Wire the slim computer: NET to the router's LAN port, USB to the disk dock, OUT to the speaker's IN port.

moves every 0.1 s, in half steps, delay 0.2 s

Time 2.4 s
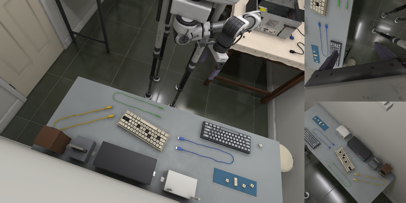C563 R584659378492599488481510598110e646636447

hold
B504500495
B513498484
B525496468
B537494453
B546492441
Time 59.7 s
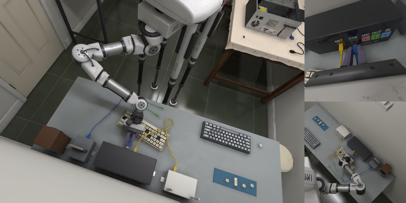C563 R491726294476556421404499528015e433658383

R495502483
R495502481
R495502478
R491504475e502494494
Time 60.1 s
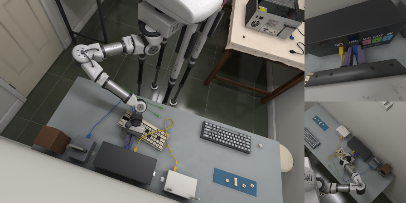C563 R490726291476556421404499528015e433658382

R493504477e502494494
R493504477e501500496
R493504479
R497504490
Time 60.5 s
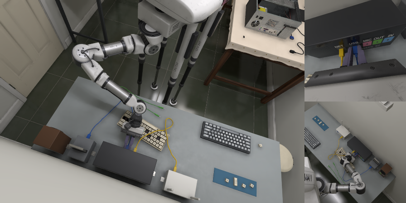C563 R490725290476557421404499528015e434657381

R500502500
R500502503
hold
hold
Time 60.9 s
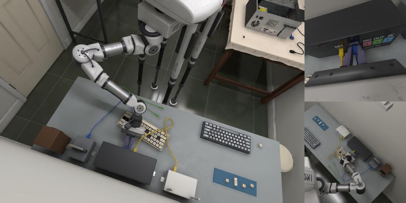C563 R490726290476556421404499528015e433657381

R502502501500500500513
hold
hold
hold
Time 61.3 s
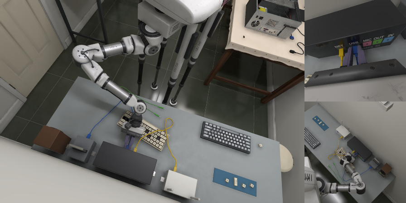C563 R490726290476555420404499528015e433658381

hold
hold
R500496503
R503476512
R506450525e499458517
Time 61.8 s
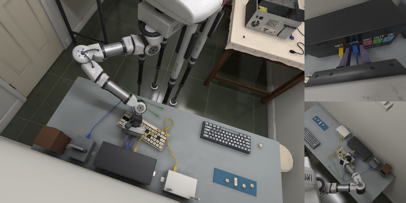C563 R490726290476556420404499528028e433658381

R508424532e495438529
R510406536e500428536
R510398533e501428541
R509396527e494458543
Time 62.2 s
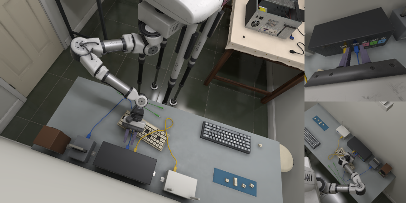C563 R491714295476556420404499528028e433650385

R507392523e491474544
R504396524e487496538
R504406521e491494531
R505426517
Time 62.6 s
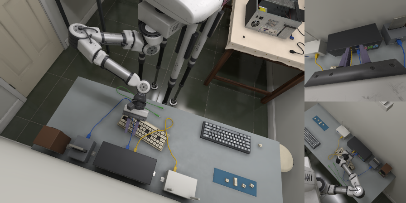C563 R493691302476556421404499528028e432640394

R503456510
hold
hold
R500502497500498500500
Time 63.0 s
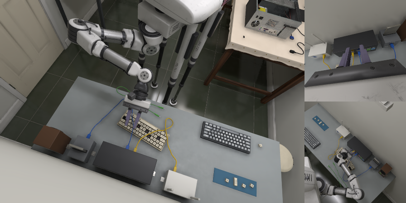C563 R494678305476556421404499528028e431637399

hold
hold
B499499500
R500500500 B495495500
B489488500
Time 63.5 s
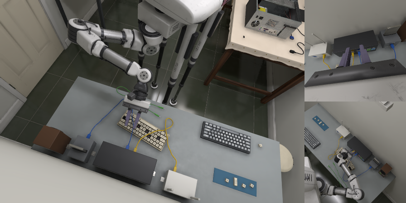C563 R494678305477556421404499527028e431638400

B481479500
B475471500
B470465500
B468463500
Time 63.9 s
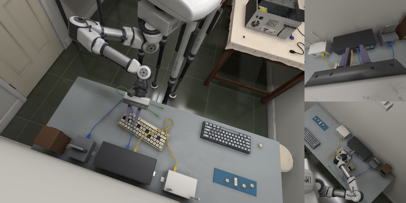C563 R493679310477556421404499527028e430638406

B468463500
B471466500
B475472501
B481479501
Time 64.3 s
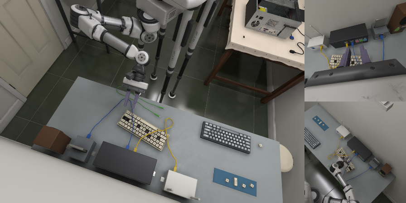C563 R490678331477556420404499527028e427638426

B489488500
hold
hold
hold
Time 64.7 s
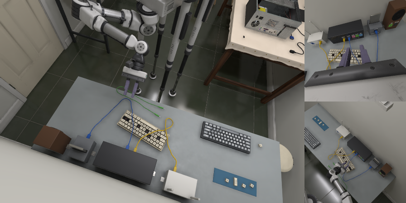C563 R489678344477556420404499527028e426638438

hold
hold
hold
hold
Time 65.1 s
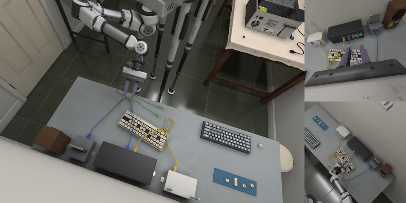C563 R489678343477556420404499527028e426638438

R507508498500492500500
R515518497500482500500
R525528494500474500500
R529534492500468500503
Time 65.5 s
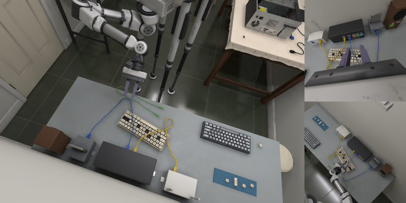C563 R490679343480556420403499523028e426638438

R533538493501464498500
R534538496501462498500
R534538502500462500500e486528524
R534538509498462499500e488526528
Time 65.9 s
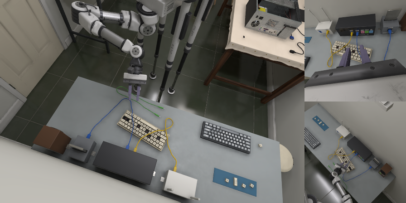C563 R496687341500557418400499500028e423646441

R536538513498462499500e490520525
R536540516501462498500e495512519
R536540516503462500500
R536538516500462500500
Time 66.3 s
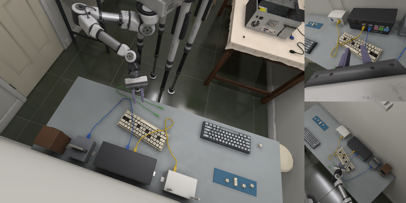C563 R503695343522557421404499472031e420651446

R538538520500462500500
R538540523501462498500
R540538527501462498500e515448484
R542538528500462500500e524430470
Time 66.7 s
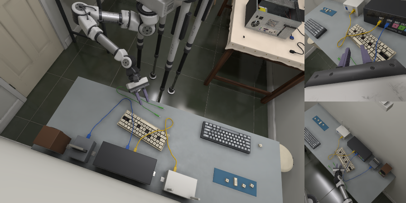C563 R511704347543557430415499447031e420651448

R542540528502462501500e536416455
R540540527502462501500
R540538524500462500500
R538534520500462500500e572420419
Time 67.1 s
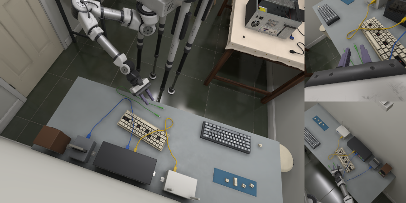C563 R520712353560558445433500426031e424639442

R539534518500462500500e557458425
R538536520503464500500e543486432
R536536516503470500500
R531532512500478500500
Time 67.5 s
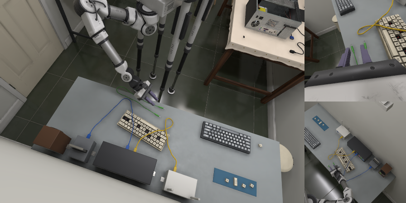C563 R528720357573558464456499410031e437624426

R519520508500488500500
hold
hold
hold
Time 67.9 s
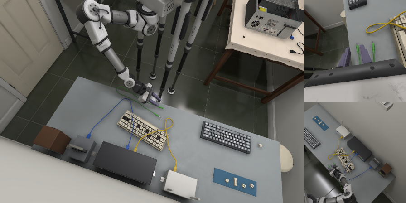C563 R533725359577558475469500405031e442625416

hold
hold
hold
R500500497
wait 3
R508514496
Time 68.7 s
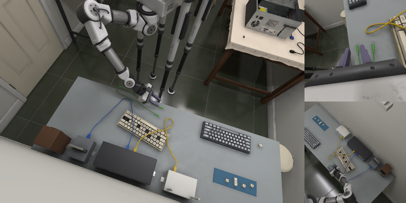C563 R533725359577558475469500405031e442625416

R516528492499500502500
R521538489
R520538491
R515532494
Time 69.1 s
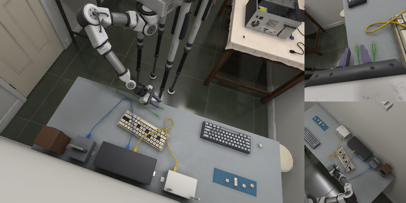C563 R535729358577559474469500405031e442629414

R511522496
R504512498
hold
R500500500
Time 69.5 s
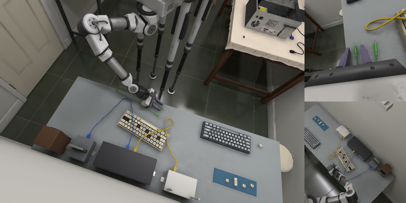C563 R538735356577559474469499405031e441637410

R500500500502500501469
hold
hold
hold
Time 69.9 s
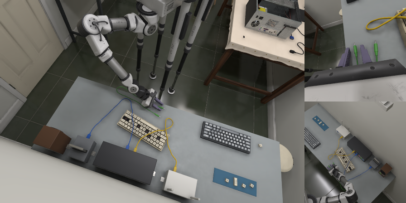C563 R538735356577559475469500405031e441637409

hold
hold
hold
hold
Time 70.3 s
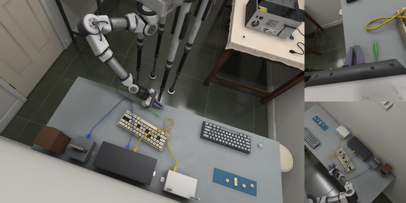C563 R538735356576559475469500405008e441637409

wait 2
R498478499
R494452498500502500500
R482434494500514500500
R470428486498528499500
R455430482498534499500
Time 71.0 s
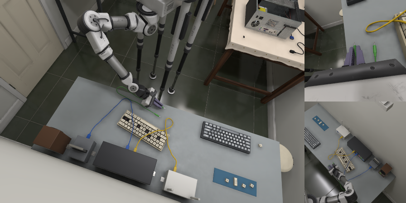C563 R537730356576559474468500405008e443631411

R444434481500536500500
R438440479500538500500
R436442478500538500500
R433444475498538499500e472502577
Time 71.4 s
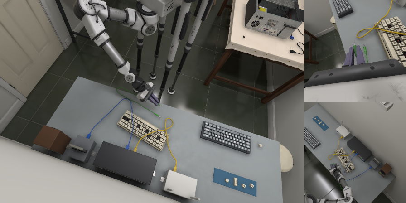C563 R529716353569559457447500415008e436625426

R431444474498538499500e474508571
R431448471500538500500e469528565
R428456469500536500500e465548554
R425468459500536500500e459578536
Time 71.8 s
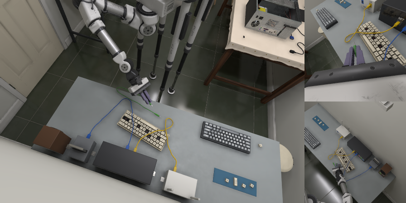C563 R515704348554558440426500433008e430625442

R426480452500538500500e465580515
R431500445500538500500e475578490
R436518439499538502500e482572471
R446534437500538500500e489580453
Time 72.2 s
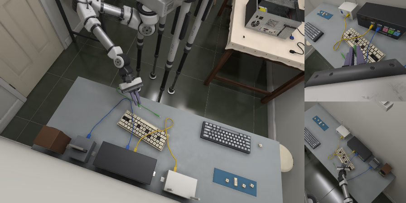C563 R499696340536559428411500455008e423638450

R454548438500538500500e495582445
R462554439500538500500e503578438
R465556441499540502500e511568435
R466558443499540502500
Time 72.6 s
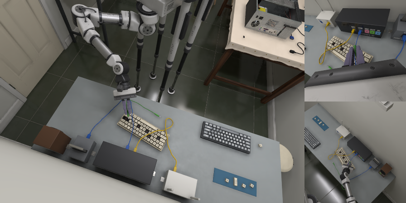C563 R487703327515559420402500481008e420654442

R468560444500538500500
R471560444500536500500
R473560448500534500500e532532434
R479550455499524502500e528514445
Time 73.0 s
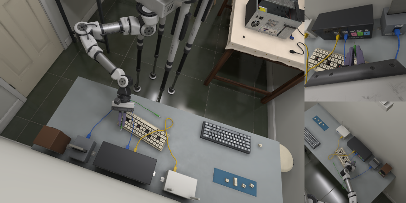C563 R480714315492558419400500510008e424668429

R487540464500514503500e523518462
R495526481e512520482
Re504504495
hold
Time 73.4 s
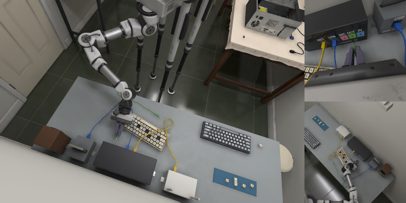C563 R475725305477558422404500528008e429675418

hold
R502498491
R505496484502502501500
R502498481
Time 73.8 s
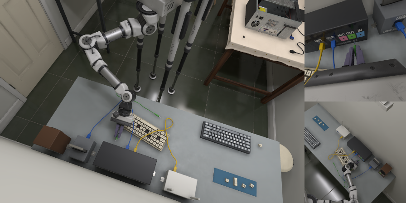C563 R475726304477558422404499528008e430675417

R498498483
R495500483
R495500483
R495500483
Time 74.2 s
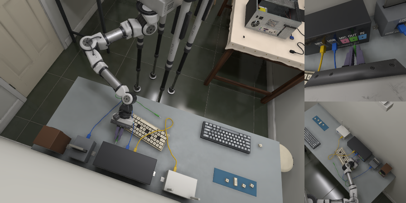C563 R475725301476558423404499529008e431675414

R495500483
R495500483
R495500481
R493502479e506494489
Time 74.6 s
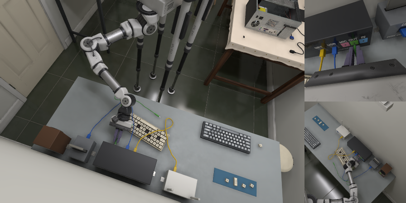C563 R474725298476558423404499529008e432675413

R492502478
R491502475497500500500
R491502475
hold
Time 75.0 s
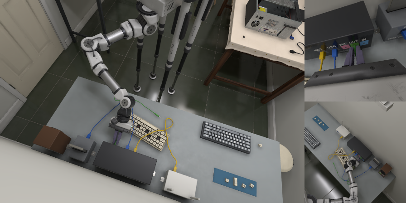C563 R473725295476559423404499529008e433674411

R493502479
R495502491
R499500502
R500500503
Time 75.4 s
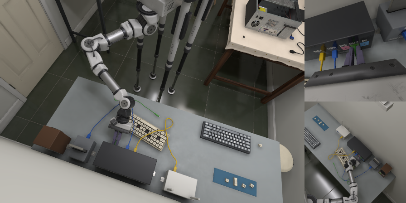C563 R473725295476560424404499529008e434674411

hold
hold
R500500503500500500513
hold
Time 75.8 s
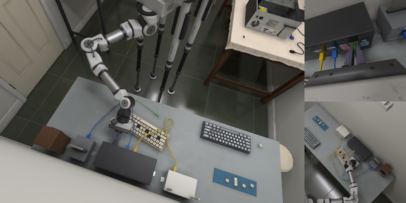C563 R473725295476558422404499529008e433675411

R500500503
hold
hold
hold
R501488506
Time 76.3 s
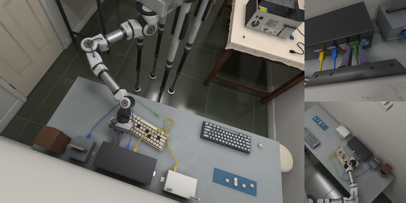C563 R473725295476558422404499529021e433675411

R505468517
R513450528500496500500
R523442541504486498500e480452528
R534450547508476499504
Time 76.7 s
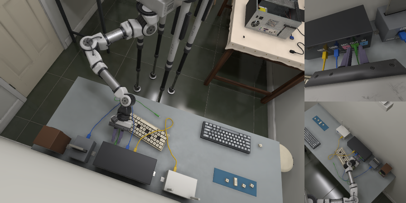C563 R474721298476558422404499529021e432673412

R540466549511470499500
R547484550512466497506
R552496551511462499500e488464531
R554502551508460499508
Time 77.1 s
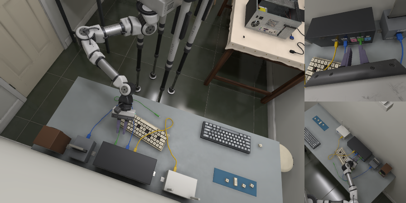C563 R482712308490563423401498511021e428664419

R554504551508462499500
R556504552506462499500
R556506552504460501500e491478524
R556508552503460500500e494478521
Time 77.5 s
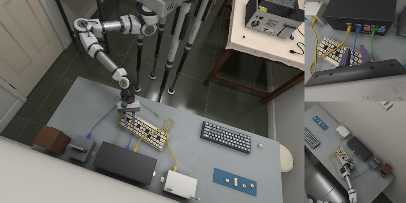C563 R493713318511568428401499484029e425658426

R554510551498462499500e495482519
R557512550495462496503
R556514549494462495500
R554518548494462495500
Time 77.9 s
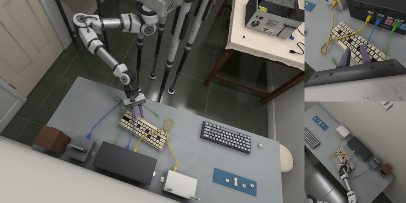C563 R505715329531568434410499456029e424654430

R554520545492462494500
R552522544492462491500e505486497
R553528542492462488500e514468483
R549530538492468491500e514464476
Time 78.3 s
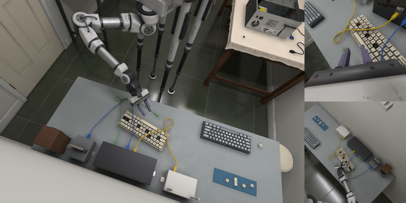C563 R516719339551564442425499433032e423654432

R541528532493476492500e514476473
R528522522497484495500
R513512510
hold
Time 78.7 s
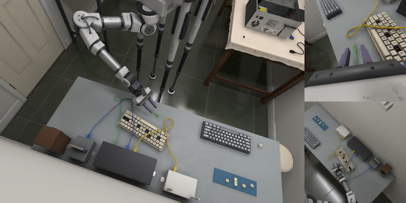C563 R526724347566557452441500419032e426649429

hold
hold
R509514492
R517528485
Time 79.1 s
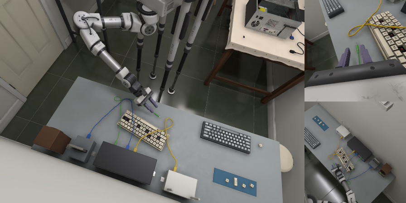C563 R526725347567557452442500418032e426649427

R521536481502500501500
R519538482
R514532488
R508524493
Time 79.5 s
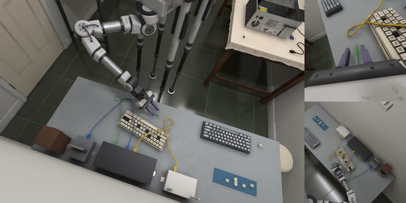C563 R530731344567557453443500418032e426659424

R502512497
R501504498
hold
R500500500500500500468
